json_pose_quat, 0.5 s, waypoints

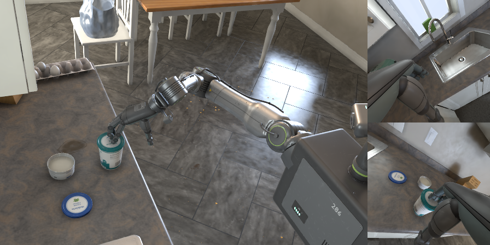R 538 -503 127, 4 -2 -100, 94 -34 4, 114, tips 18 -10 148, 25 118 150, 4 124 148, -15 122 145, -33 120 124. L 440 407 329, 0 0 -100, -100 0 0, 114, tips 18 13 147, 25 -124 148, 5 -124 149, -15 -125 145, -33 -123 122. Camera 869 430 1073, -37 -66 -65, -91 39 12
{"right": {"position": [0.538, -0.503, 0.127], "rotation": [0.019, 0.819, 0.574, 0.010], "gripper": 0.114, "thumb": [0.018, -0.010, 0.148], "index": [0.025, 0.118, 0.150], "middle": [0.004, 0.124, 0.148], "ring": [-0.015, 0.122, 0.145], "little": [-0.033, 0.120, 0.124]}, "left": {"position": [0.440, 0.407, 0.329], "rotation": [0.000, 0.707, -0.707, 0.000], "gripper": 0.114, "thumb": [0.018, 0.013, 0.147], "index": [0.025, -0.124, 0.148], "middle": [0.005, -0.124, 0.149], "ring": [-0.015, -0.125, 0.145], "little": [-0.033, -0.123, 0.122]}}

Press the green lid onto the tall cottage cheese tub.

{"right": {"position": [0.534, -0.502, 0.106], "rotation": [0.007, 0.819, 0.574, 0.004], "gripper": 0.101, "index": [0.025, 0.124, 0.148], "middle": [0.005, 0.119, 0.151], "little": [-0.033, 0.121, 0.123]}, "left": {"position": [0.441, 0.407, 0.328]}}
